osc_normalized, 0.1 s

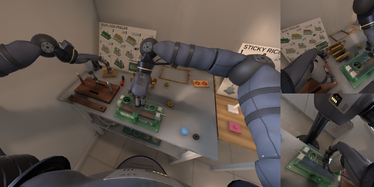R 387 25 144, 1 0 -100, -97 25 -1, 19, tips 16 29 124, 24 63 125, 7 63 125, -10 42 57, -22 41 51. L 484 228 193, -17 -39 -91, -91 42 0, 64, tips 15 -7 124, 24 -86 125, 7 -86 126, -10 -40 66, -22 -39 59. Base. Head 6 52. Camera 125 8 543, 61 7 -79, 11 -99 0

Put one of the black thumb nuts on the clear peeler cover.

[-0.076, 0.052, 0.011, 0.000, 0.000, 0.000, 0.90, 0.000, 0.000, 0.000, 0.000, 0.000, 0.000, 0.000, 0.000, 0.000, 0.000, 0.000, 0.000, 0.000, 0.000, 0.000, 0.000, 0.000, 0.000, 0.000, 0.000, 0.000, -0.35, 0.000, 0.000, 0.000, 0.000, 0.000, 0.000, 0.000, 0.000, 0.000, 0.000, 0.000, 0.000, 0.000, 0.000, 0.000, 0.000, 0.000, 0.000, 0.000, 0.000]
